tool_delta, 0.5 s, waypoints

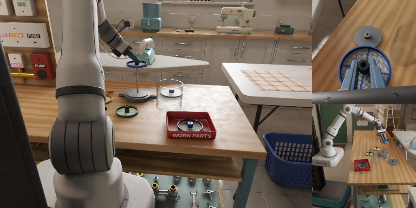R -85 243 983, 65 70 30, 41 1 -91, 18. Base. Camera 431, 1 43 90, 100 -2 0

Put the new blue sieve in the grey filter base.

R441500558500500500482 B500500500
